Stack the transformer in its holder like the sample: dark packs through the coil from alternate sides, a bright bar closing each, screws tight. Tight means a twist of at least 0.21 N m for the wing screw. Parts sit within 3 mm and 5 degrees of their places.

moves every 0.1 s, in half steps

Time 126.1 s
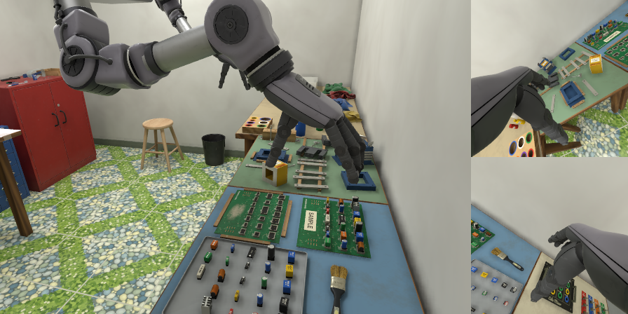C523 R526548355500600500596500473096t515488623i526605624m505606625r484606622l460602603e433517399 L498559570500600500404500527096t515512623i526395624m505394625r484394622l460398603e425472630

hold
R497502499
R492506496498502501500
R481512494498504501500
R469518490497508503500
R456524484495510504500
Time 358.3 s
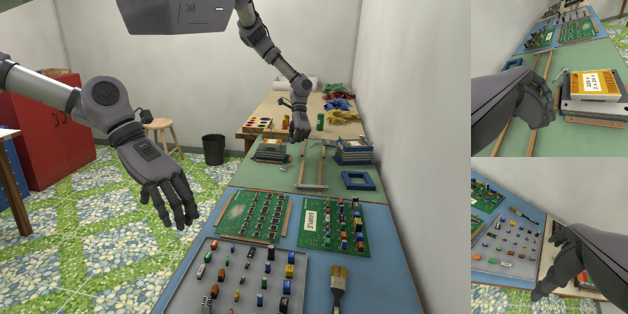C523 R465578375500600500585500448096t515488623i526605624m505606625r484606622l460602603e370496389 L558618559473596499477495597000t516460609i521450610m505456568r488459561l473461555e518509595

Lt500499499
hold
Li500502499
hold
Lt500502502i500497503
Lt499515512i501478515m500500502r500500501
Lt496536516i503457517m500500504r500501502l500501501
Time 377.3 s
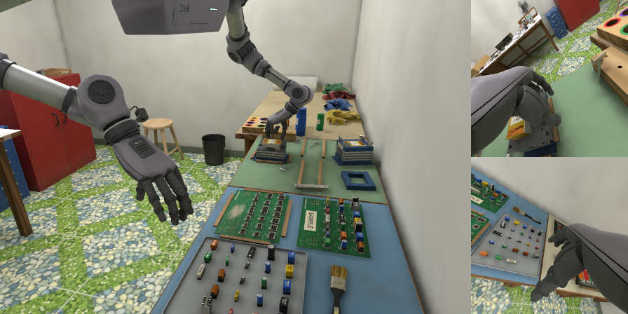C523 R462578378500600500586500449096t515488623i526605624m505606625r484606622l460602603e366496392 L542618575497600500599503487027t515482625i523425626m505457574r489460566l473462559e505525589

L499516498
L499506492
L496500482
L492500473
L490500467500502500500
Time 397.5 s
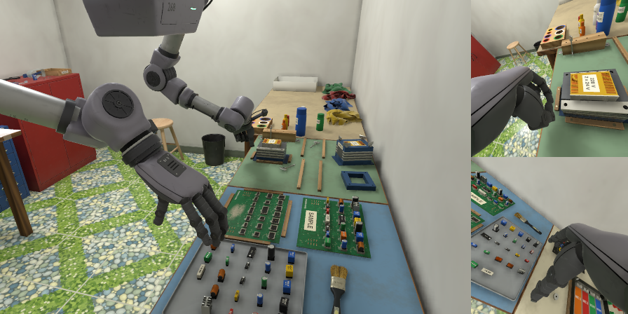C523 R478578361500600500596500472096t515488623i526605624m505606625r484606622l460602603e382496349 L515617550527596501523495403000t515460608i521450610m505456568r489459560l473462555e432541532

hold
hold
hold
hold
Lt501502502i500497504m500501504r500500501
Lt500514512i502478516m500498524r501503514l501503505
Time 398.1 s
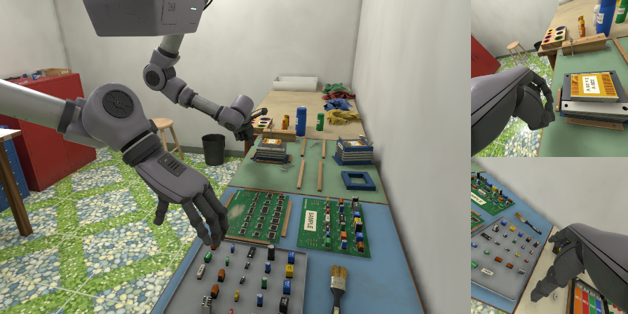C523 R478578361500600500596500472096t515488623i526605624m505606625r484606622l460602603e382496349 L515616550527596501523495403000t515461609i521450610m505457569r489459560l473462555e432541532

Lt498534517i503461518m500479546r500492544l501503527
Lt500545512i504452509m500444550r498463558l497481549
Lt501535504m500446533r495435545l489443545
Lt502521498i502484496m500463510r496446519l488438523
Lt501509498i501494498m500483500l491459501
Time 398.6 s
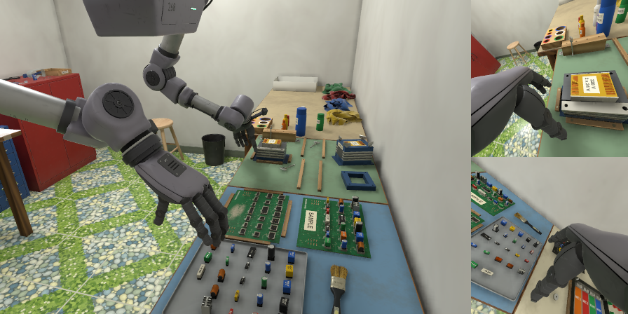C523 R478578361500600500596500472096t515488623i526605624m505606625r484606622l460602603e382496349 L515616550527596501523495403092t515508624i526398625m505403626r485406623l464417610e432541532

Lt500504499m500490499r499488498l496482494
Lr499493499l498492496
L500496500
L503480501499502503500
L504464501498506505500
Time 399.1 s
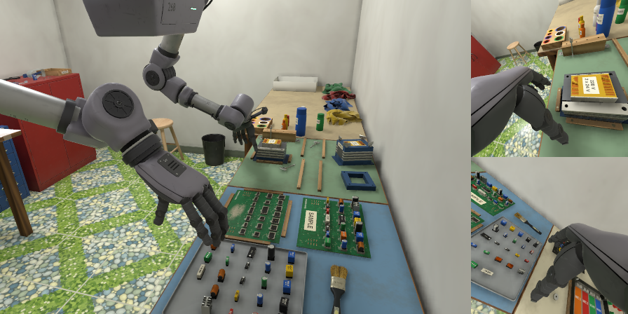C523 R478578361500600500596500472096t515488623i526605624m505606625r484606622l460602603e382496349 L515615550526596501523495403096t515512623i526395624m505394625r484394622l460398603e431540533

L508456504494516513500
L510456505491526522500
L513458506489534529500
L517464506486540533500
L519470506485546533500
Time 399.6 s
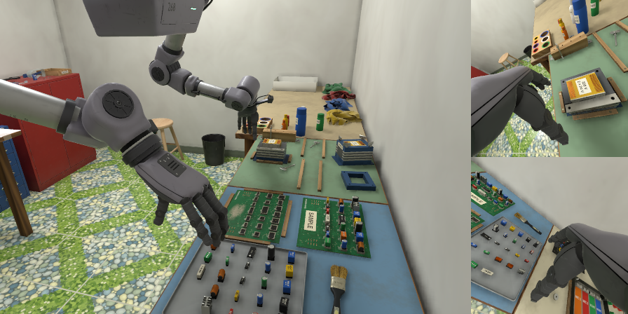C523 R478578361500600500596500472096t515488623i526605624m505606625r484606622l460602603e382496349 L517603550503599488498488401096t515512623i526395624m505394625r484394622l460398603e436537546

L517476506483548534500
L517482505481550535500
L518484504481552530500
L518486502480552527500
L516488503478554527500
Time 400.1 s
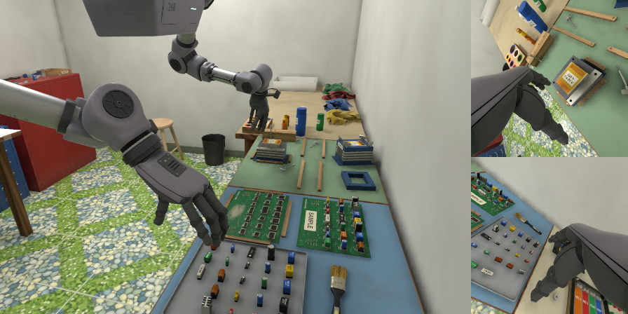C523 R478578361500600500596500472096t515488623i526605624m505606625r484606622l460602603e382496349 L520598551466592480459466415096t515512623i526395624m505394625r484394622l460398603e450529568

L516490503477552525500
L516490503477552523500
L515492501476554522500
L515494501476556517500
L513494500474556516500
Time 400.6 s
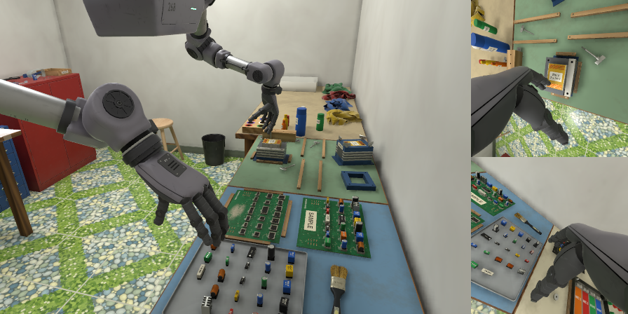C523 R478578361500600500596500472096t515488623i526605624m505606625r484606622l460602603e382496349 L523595552438577487435440454096t515512623i526395624m505394625r484394622l460398603e465519580

L513494500475554513500
L513496500474554510500
L513496500473556508500
L511496500472556506500
L511496500472554504500
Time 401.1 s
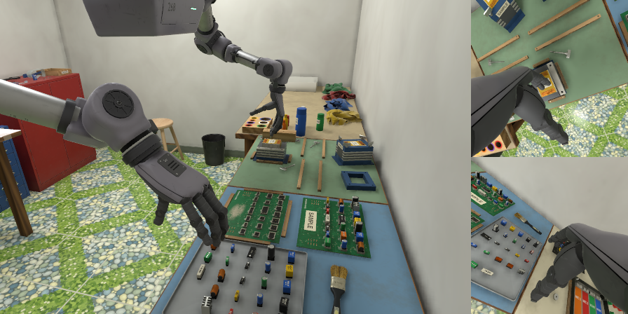C523 R478578361500600500596500472096t515488623i526605624m505606625r484606622l460602603e382496349 L526593552428569506431428509096t515512623i526395624m505394625r484394622l460398603e473514584

L510496498471554502500
L508498499470554498500
L509498501471554496500
L510498503469554492500
L507500502469554490500
